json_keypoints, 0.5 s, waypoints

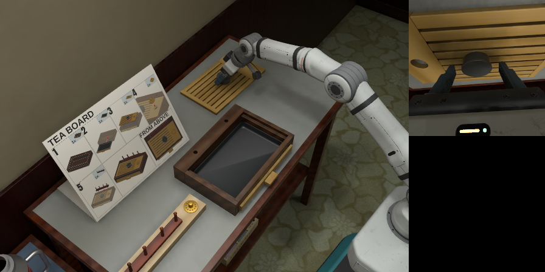R 881 -44 38, 48 4 -88, -9 100 0, 79. Base. Camera 39 957 1224, 45 -47 -76, -73 -68 -1
{"arm": {"points": [823.7, -48.4, 143.9, 885.1, -93.0, 38.5, 876.6, 6.0, 38.5]}, "base": [0.0, 0.0, 0.000]}

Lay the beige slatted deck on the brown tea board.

{"arm": {"points": [824.7, -48.3, 134.5, 884.7, -73.1, 29.3, 879.6, -13.9, 29.3]}, "base": [0.2, 0.0, 0.000]}
